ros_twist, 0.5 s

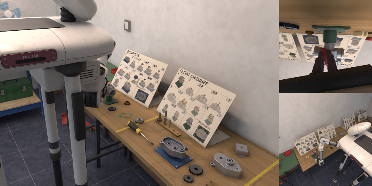R 521 393 76, 97 -6 -23, 0 96 -26, 11. Base. Camera -163 -849 753, 56 71 -43, 80 -60 6

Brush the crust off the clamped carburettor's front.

twist: {linear: {x: -0.002, y: -0.002, z: 0.001}, angular: {x: 0.00, y: 0.00, z: 0.00}}
gripper: {position: 0.000}
cmd_vel: {linear: {x: 0.000, y: 0.000}, angular: {z: 0.000}}
